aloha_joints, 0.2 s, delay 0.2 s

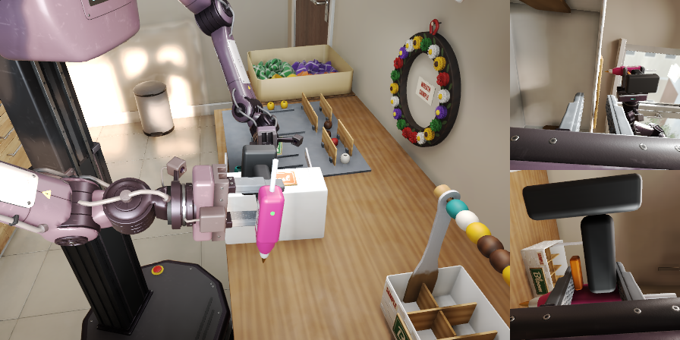R joints 40 75 -104 113 51 -3 -30, 484 -245 291, 91 38 -15, 14 4 99, 50. L joints 32 38 -95 69 27 49 -39, 424 33 149, 26 -97 0, 0 0 100, 30. Torso joints 888. Base. Camera 569 -671 656, -20 79 -57, 98 22 -5
[0.551, 0.669, -1.660, 1.196, 0.473, 0.863, -0.680, 0.27, 0.697, 1.315, -1.821, 1.967, 0.893, -0.054, -0.525, 0.45, 0.888, 0.000, 0.000, 0.000]

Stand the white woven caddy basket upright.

[0.546, 0.671, -1.657, 1.200, 0.477, 0.855, -0.681, 0.00, 0.697, 1.315, -1.820, 1.968, 0.894, -0.053, -0.523, 0.43, 0.888, 0.000, 0.000, 0.000]
